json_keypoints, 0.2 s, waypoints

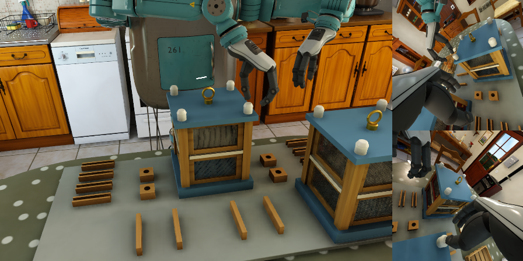R 555 109 292, -1 -1 -100, 71 70 -1, 30, tips 15 24 125, 21 69 126, 4 70 125. L 447 288 285, 0 0 -100, -63 77 0, 59, tips 15 -10 124, 21 -84 125, 4 -84 125. Base. Camera 1233 -149 591, -87 14 -48, 17 98 -3
{"right": {"points": [555.7, 110.3, 411.9, 537.0, 91.3, 292.2, 573.0, 126.7, 291.6], "thumb": [15.3, 24.0, 124.7], "index": [21.4, 69.4, 125.8], "middle": [4.2, 69.5, 125.4]}, "left": {"points": [447.3, 288.4, 404.9, 422.1, 319.1, 284.9, 472.4, 257.7, 284.9], "thumb": [15.1, -9.6, 124.4], "index": [21.5, -83.9, 125.3], "middle": [3.7, -84.1, 125.5]}, "base": [0.0, 0.0, 0.000]}

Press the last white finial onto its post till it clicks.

{"right": {"points": [556.4, 111.6, 410.5, 538.2, 93.3, 290.5, 574.6, 129.0, 290.4], "thumb": [15.4, 24.1, 124.7], "index": [21.4, 69.5, 125.7], "middle": [4.3, 69.6, 125.6]}, "left": {"points": [447.3, 288.5, 405.2, 422.0, 319.3, 285.2, 472.5, 257.6, 285.2], "thumb": [15.5, -9.2, 124.5], "index": [21.4, -83.5, 125.3], "middle": [3.8, -83.7, 125.5]}}
